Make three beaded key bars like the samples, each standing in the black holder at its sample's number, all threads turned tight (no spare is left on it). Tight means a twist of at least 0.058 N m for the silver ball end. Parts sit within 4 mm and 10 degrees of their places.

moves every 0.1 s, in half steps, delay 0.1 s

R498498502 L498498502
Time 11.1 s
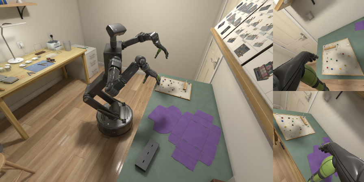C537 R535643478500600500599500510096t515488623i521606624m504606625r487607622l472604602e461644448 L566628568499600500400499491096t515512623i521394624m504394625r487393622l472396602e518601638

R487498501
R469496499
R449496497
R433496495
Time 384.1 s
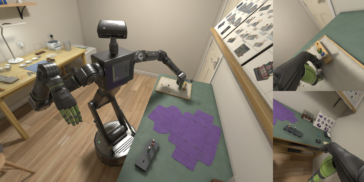C537 R428620362501600500573500431096t515488623i521606624m504606625r487607622l472604602e368632392 L626701543500600500459500409022t515471625i524435625m506434625r490460566l479461560e564622568

Lt501501500i500499500
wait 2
Lt500496500i500503500m500505500
L500504500
Lt500495500i500504501m500505500
Lt500495500i500504501m500505500
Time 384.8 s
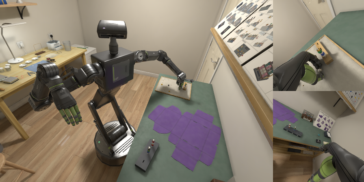C537 R427620362501600500573500431096t515488623i521606624m504606625r487607622l472604602e368632392 L626701543500600500459500409017t515470625i524437625m506439626r490460566l479461560e564622568

Lt500494500i500505500m500505500
Lt500493500i500507500m500505500
Lt501492499i500506499m500506499
Lt501496499i499506500m500501500
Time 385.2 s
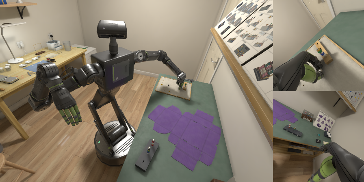C537 R427620362501600500573500431096t515488623i521606624m504606625r487607622l472604602e368632392 L626701543500600500459500409010t515468626i524444626m506443626r490460566l479461560e564622568

Lt501492498i499502499m500502499
Lt501488497i499503499m500504498r500499498l500500498
Lr500500497
Lt501488497i499503499m500505498r500500497l501500497
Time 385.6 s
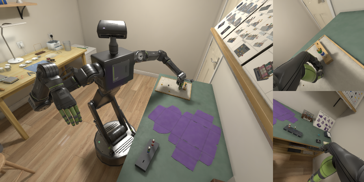C537 R427620362501600500573500431096t515488623i521606624m504606625r487607622l472604602e368632392 L626701543500600500459500409007t515467625i524445626m506444626r490459565l479461558e564622568

Lr500500497
L500506502500500500500r500500497l501499498
Lr500500497l500500498
hold
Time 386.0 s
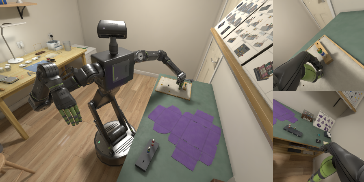C537 R427620362501600500573500431096t515488623i521606624m504606625r487607622l472604602e368632392 L626701543500600499459500409007t515466625i524445626m506444626r490460560l479461555e564622568

L502502502t500489497r500499498l500500498
L502494502
L500478502
L500460500i499504498r499499499l500499499
L500442500
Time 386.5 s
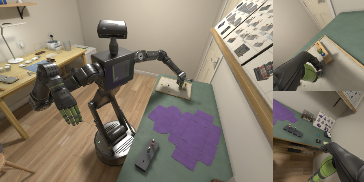C537 R428620362500600500573500431096t515488623i521606624m504606625r487607622l472604602e368632392 L626698543500600500459500409006t515466625i524445626m506444626r490459559l479460553e563619569

L500424500
L512422503
L536432504
L554452506
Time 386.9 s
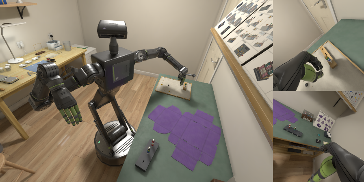C537 R428620362501600500573500431096t515488623i521606624m504606625r487607622l472604602e368632392 L628683544500600500459500409006t515466625i524445625m506444626r490458558l478459553e563615570

L558470505
L546484504e515520477
L528496502
L512500501
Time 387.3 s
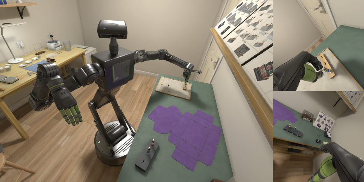C537 R428620362500600500573500431096t515488623i521606624m504606625r487607622l472604602e368632392 L639678544500600499459499409006t515466625i524445625m506444626r490458558l478459553e566619566

hold
hold
hold
hold
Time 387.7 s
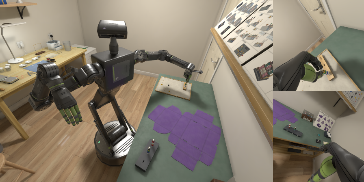C537 R428620362500600500573500431096t515488623i521606624m504606625r487607622l472604602e368632392 L640678544500600500459500409006t515466625i524445625m506444626r490458558l478459553e566620565

hold
L498508500m500506497r500499499
L498516500
L498518500
L500512500
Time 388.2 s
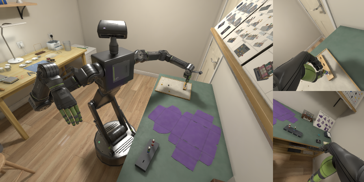C537 R428620362500600500573500431096t515488623i521606624m504606625r487607622l472604602e368632392 L640681544500600500459500409006t515466625i524445625m507444626r490457557l478459553e566621565

L500506500
hold
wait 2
Li500503499
hold
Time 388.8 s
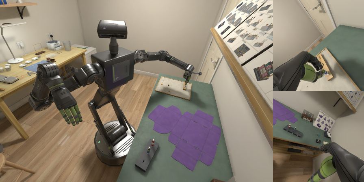C537 R428620362500600500573500431096t515488623i521606624m504606625r487607622l472604602e368632392 L640682544500600500459500409006t515466625i524445625m507444626r490457557l478459553e566621565

L498500500
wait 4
L498502500500506500500
L500502500500540500500
L500502500502576500500
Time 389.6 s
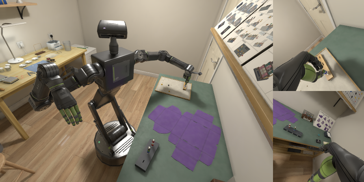C537 R428620362500600500573500431096t515488623i521606624m504606625r487607622l472604602e368632392 L640682544500600500449500414006t515466625i525445625m507444626r490457557l478459553e565619567

L498502500502594500500
L497504497500596502500
L497504497500598502500
L498504498500594502500
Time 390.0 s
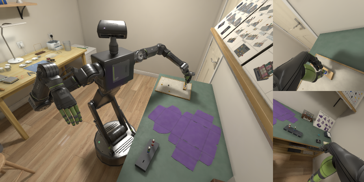C537 R427620362501600500573500431096t515488623i521606624m504606625r487607622l472604602e368632392 L639682544500600500406500467006t515466625i525445625m507444626r490457557l478459553e558602576

L498504498500576502500
L498504498500558500500e494468499
L498504498500548500500
L500504498500546502500
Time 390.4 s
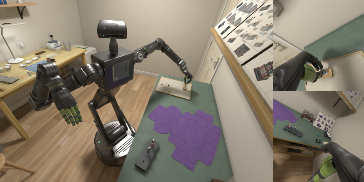C537 R427620362501600500573500431096t515488623i521606624m504606625r487607622l472604602e368632392 L639682544500600501401500513006t515466625i525445625m507444625r490457557l478459553e556595576

L500504500498546502500
L500504500498544500500
L500504500500544500500
L498504500500544500500
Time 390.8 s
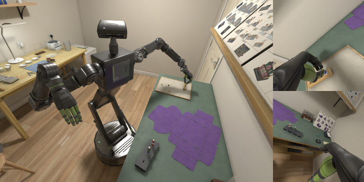C537 R427620362501600500573500431096t515488623i521606624m504606625r487607622l472604602e368632392 L639682544500600500410500544006t515466625i525445625m507444625r490457557l478459553e555598577

L498506498500548502500
L498504498500560502500
L498504498500570500500
L500504498500576500500
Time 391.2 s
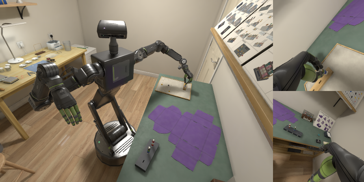C537 R427620362501600500573500431096t515488623i521606624m504606625r487607622l472604602e368632392 L639682544500600500436500577006t515466625i525445625m506444625r490457557l478459553e558606576

L500504498500582502500
L498504498500572502500
L498504498500540502500
hold
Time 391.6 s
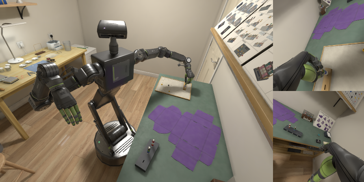C537 R428620362501600500573500431096t515488623i521606624m504606625r487607622l472604602e368632392 L639682544500600500475500597006t515466625i525445625m506444625r490457557l478459553e565616567

hold
hold
hold
L500502502500460500500t500492498i499502500m499504499
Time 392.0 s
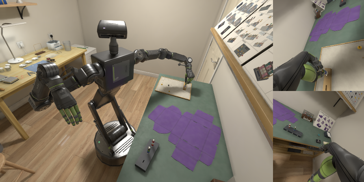C537 R428620362501600500573500431096t515488623i521606624m504606625r487607622l472604602e368632392 L639682544500600500477500597006t515466625i525445625m506444625r490457557l478459553e566617567

L501500504500422500500t500497500i500501500m500501500
L495498505500414500500t500501500i500499500m500499500
L496500499500428500500t501503500i500497500m500497500
L498500498500434500500t501505499i500495499m500495499
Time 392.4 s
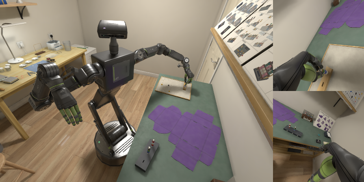C537 R427620363501600500573500431096t515488623i521606624m504606625r487607622l472604602e368632392 L639682545500600500430499571010t514468626i525443626m506442626r490457557l478459553e557604576

L501500496500438500500t501505499i500493499m500493499r500500502l500500502
L501496496500448498500t500502499i499495500m500495500r500503504
L501496496498456498500t500499499m500498500r500503504l500501505
L501496496498458500500t500498500r500501503
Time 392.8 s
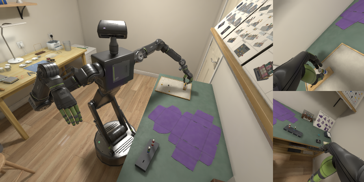C537 R428620362500600500573500431096t515488623i521606624m504606625r487607622l472604602e368632392 L639682545500600500408500539020t515471624i524437625m506436625r490460561l478460555e556596577

L501498496500458500500r500500502l501501504e513464478
L499500496500458500500r500500502
L498500498500452500500r500500502e503500497
L500498500498442500500r500500502e497532512
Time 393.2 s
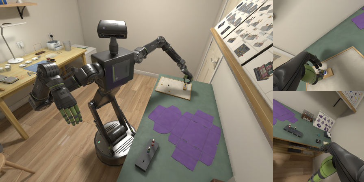C537 R428620362500600500573500431096t515488623i521606624m504606625r487607622l472604602e368632392 L639683545499600500401499513018t515470625i524437625m506436625r490460564l479461559e558592574

L504496501498436498500r500500502
L504496501500430498500
L502498500500412498500
L502496500500398498500
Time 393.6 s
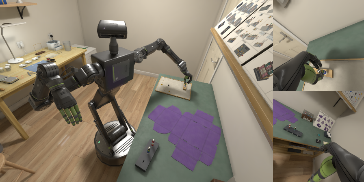C537 R428620362501600500573500431096t515488623i521606624m504606625r487607622l472604602e368632392 L639682545500600499410500456018t515470625i524437625m506436625r490460566l479461559e559602574

L500498502500388500500
L499500504498386500500e539624435
L498502502498388500500
L496500499500390502500
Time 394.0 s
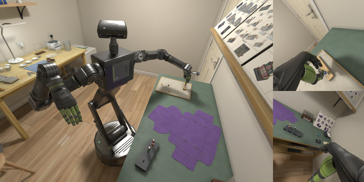C537 R428620362501600500573500431096t515488623i521606624m504606625r487607622l472604602e368632392 L640682545501600499461500408018t515470625i524437625m506436625r490460566l479461559e567626562

L495504497500394502500
L497502497500404502500
L497502497500442502500
L497500497502480502500
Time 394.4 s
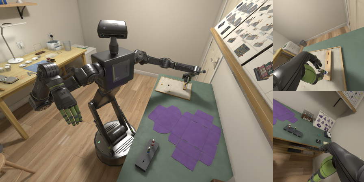C537 R428620362500600500573500431096t515488623i521606624m504606625r487607622l472604602e368632392 L640682545500600499532499405018t515470625i524437625m506436625r490460566l479461559e575633542

hold
L498498502500500500500
Lt500495500i500505500m500505500
hold
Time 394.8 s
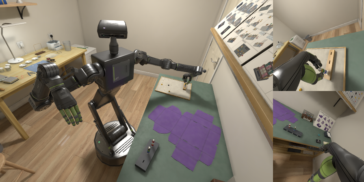C537 R428620362500600500573500431096t515488623i521606624m504606625r487607622l472604602e368632392 L639683544500600500535500406018t515470625i524437625m506437625r490460566l479461559e575633541

Lm500504500
Lt501492498i499504499m500503499r500500499
L498498502500508500500t501487496i499506498m500505498r500500497l500500497
L499496504500542498500l501500497
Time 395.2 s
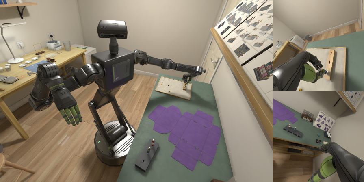C537 R428620362500600500573500431096t515488623i521606624m504606625r487607622l472604602e368632392 L639683544500600500535500406008t515465624i524441626m506441625r490460565l479461559e575633542

L501496504500578498500t500491497r500500497e468486591
L499496504500600500500t500493498m500503499r500500497l501499498
L498496500500608502500t500494498i499504499l500500498
L498496498500610502500t500494498m500502499r500500497l500500498
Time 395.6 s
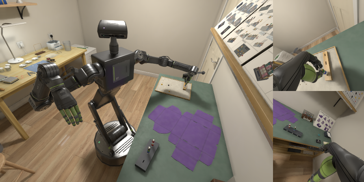C537 R428620362500600500573500431096t515488623i521606624m504606625r487607622l472604602e368632392 L640683545500600500477500403007t516464624i524442625m506442625r490460561l479460555e567627563

L499496496500612500500t500495499i499503499r500499498l500500498
L499496496500612500500t499496499
L499498496500610502500m500501499r500498500l500499499e469380530
L498496498500594502500t499496499m500501500l500499500
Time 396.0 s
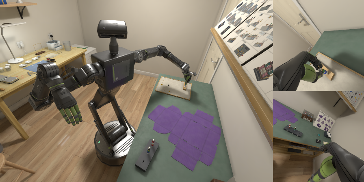C537 R428620362500600500573500431096t515488623i521606624m504606625r487607622l472604602e368632392 L639683545499600501409500459008t515464624i523441625m506442625r490459559l479460553e559602574

L500496500498574500500l500500501
L500498500498564502500i500503499r500500501e493456496
L502498500500560502500i500502500
L502498500500552500500t500497499l501500501
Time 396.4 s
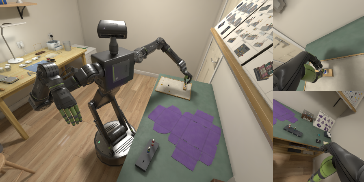C537 R428620362500600500573500431096t515488623i521606624m504606625r487607622l472604602e368632392 L639682545499600500400499503008t515465625i524442625m506441625r490459560l478460554e557592574

L502498502498544498500m500501499r500500501
L499498504500540500500t499498499r500500502l500500502
L500498502500540500500i500501499
L498498500500544500500m499500500r500501502
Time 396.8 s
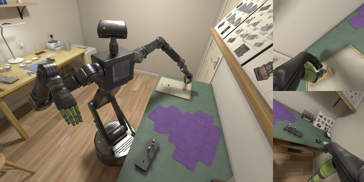C537 R428620362501600500573500431096t515488623i521606624m504606625r487607622l472604602e368632392 L639682546500600500408500538009t515465624i524441626m506441625r490459562l479460556e556596576

L498500500500550500500t500496499i499502499m500501500
L498498500500556500500t500493498i499504499m500503499r499500499
L498498498500562500500t501489497i499506498m500505498r499500497l500499498
L500498498500568500500t501490497m500504498
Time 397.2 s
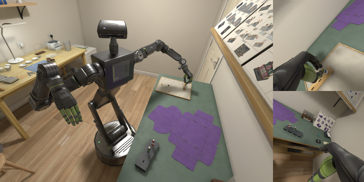C537 R428620362501600500573500431096t515488623i521606624m504606625r487607622l472604602e368632392 L639682545500600500430500571007t515464624i524442625m506442625r490459561l478460556e557604577

L500498500500576500500t500492497r500499497l501499498
L500498502500582500500t500493498m500503499r500499497l501499498
L498498502500562500500i499504499l500499498
L496498499502528500500r500499498l500500498
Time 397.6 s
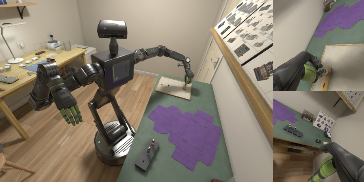C537 R428620362500600500573500431096t515488623i521606624m504606625r487607622l472604602e368632392 L640682545500600499474501597007t515464624i524442625m506442625r490458558l478458553e565616568

Lr500499498
Lt500494498m500502499
L498498500500500500500t500495499i499503499
Lt500496499r500500501l501501501
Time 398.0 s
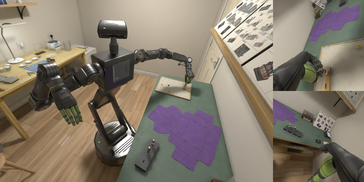C537 R428620362500600500573500431096t515488623i521606624m504606625r487607622l472604602e368632392 L639682545500600500477500597007t515464624i524442626m506441625r490458556l478458551e565617567

L500498500500490500500t500497499i499502499m500501499l500500501
L500498498500456500500t500499500i500501500m500501500r499500500l500499500
L498498498500426500500t500501500i500498500m500498500r500500499l500499499
L496498499500422500500t500503500i500496500m500496500
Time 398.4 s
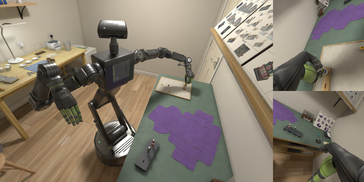C537 R428620362500600500573500431096t515488623i521606624m504606625r487607622l472604602e368632392 L640682545500600500451499587009t514465625i524441626m506441625r490458557l478458552e560610573

L496498499500428500500t501503500i500496500m500496500
L498498498500434498500
L501498496500440498500t500502500i500498500r500500503l501502502
L501498496498450500500i500499500r500501504l500501503
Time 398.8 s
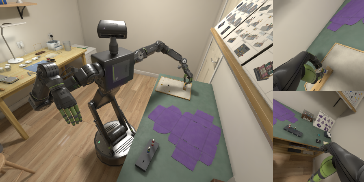C537 R428620362500600500573500431096t515488623i521606624m504606625r487607622l472604602e368632392 L639682546500600501416499554016t515468625i524437626m506437625r490458557l478459552e556599577

L501498496498458500500t500501500r500503504l500502505e505460487
L500496498500462500500t500501500r500501506l500501503
L500498498500462500500
L501498496500462500500l501500502
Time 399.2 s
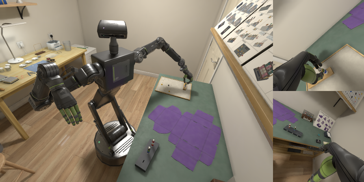C537 R428620362500600500573500431096t515488623i521606624m504606625r487607622l472604602e368632392 L639682546500600500404500527018t515469624i524436626m506437625r490460564l478460556e558591573

L499500496500460500500r500500502e514472474
L498500498500454500500e502506500
L500498500498446498500l500500502e491532521
L502496502498442498500
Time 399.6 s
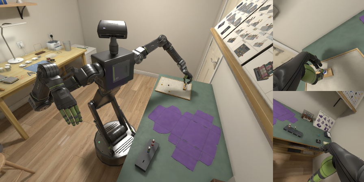C537 R428620362500600500573500431096t515488623i521606624m504606625r487607622l472604602e368632392 L639683545499600500400499499018t515470624i524436626m506437625r490460566l479460558e559590572

L502496502500438498500
L502496500500424498500
L502498498500410498500
L502500502500402500500e518654482
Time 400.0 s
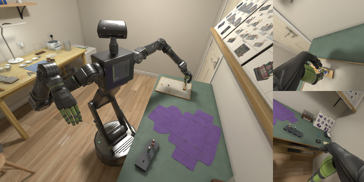C537 R428620362501600500573500431096t515488623i521606624m504606625r487607622l472604602e368632392 L640682545501600500418501443018t515470624i524436626m506437625r490460566l479460559e561605573

L499500506498398500500
L498500502498396500500
L496504501500392502500
L497502495500396502500
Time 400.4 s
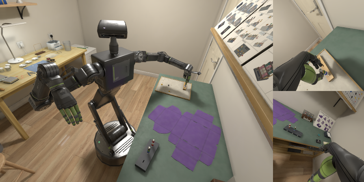C537 R428620362500600500573500431096t515488623i521606624m504606625r487607622l472604602e368632392 L640682546501600499471499404018t515470624i524436626m506437625r490460566l479460559e567633559

L497502495500404502500
L497502495500422502500e539488416
L497500497502456500500
hold
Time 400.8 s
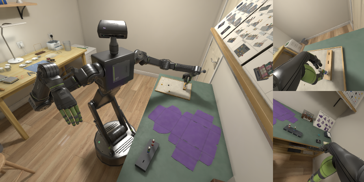C537 R428620362500600500573500431096t515488623i521606624m504606625r487607622l472604602e368632392 L640682544500600500533500406018t515470624i524436626m506437625r490460566l479460559e575633542

L497498503500498500500
L500498502
hold
hold
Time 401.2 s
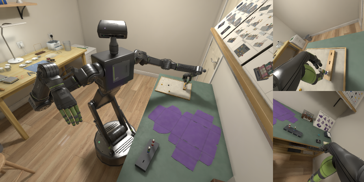C537 R428620362500600500573500431096t515488623i521606624m504606625r487607622l472604602e368632392 L639682545500600500536500407018t515470624i524436626m506437625r490460566l479460559e575633541

Lt500495500i500506500m500504500
hold
Lm500504500
Lt501494498i499503499m500502499
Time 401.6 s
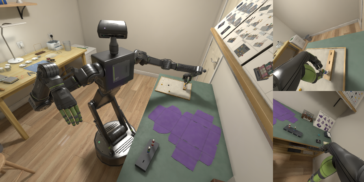C537 R428620362500600500573500431096t515488623i521606624m504606625r487607622l472604602e368632392 L640682545500600500535500406010t515466625i524442626m506441625r490460566l479460559e575633541

Lt501489496i499505498m500504498r500500497l500500498
Lt501488496i499505498m500505498l501500497
L498498502500512500500i499506498r500500497
L500498500500550500500t501489497i499507498m499506498r500500497l501499498
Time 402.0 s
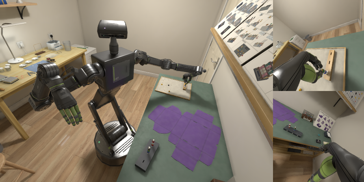C537 R428620362500600500573500431096t515488623i521606624m504606625r487607622l472604602e368632392 L639683545500600500533500405007t515463624i524442625m506441625r490460563l479460557e575634542

L502496500500586500500r500500497l500500498e465486595
L498496500500604500500t501490497i499506498m500504498r500500497l500500498
L496496499500608500500i498505498r500500497l500500498
L498496498500612500500t501493498i499503499m500503499l500499498
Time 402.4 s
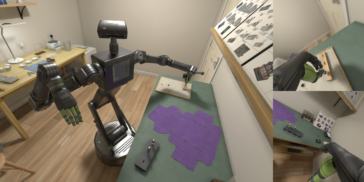C537 R428620362500600500573500431096t515488623i521606624m504606625r487607622l472604602e368632392 L640683545500600500464500407006t515463624i524443625m506441625r490460560l479460554e566627563

L501498496502612500500t500495498m500502499r500499498l500499498
L499498494500612502500l500499498
L499498496500608502500t500496499i499503499e472374525
L498498500498590502500t500494498i499504498m500503499r499499499
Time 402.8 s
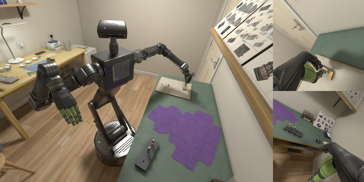C537 R427620362501600500573500431096t515488623i521606624m504606625r487607622l472604602e368632392 L639683544500600501405500470007t515464624i524442625m506441624r490459558l478459552e559601574

L500498500498572502500t501491497i499505498m500504498
L502500500498562500500t501490497r500499499e495462495
L502500500500558500500t501488496i499505498m500505498r500499499
L502498500500550500500t501487496i498506498
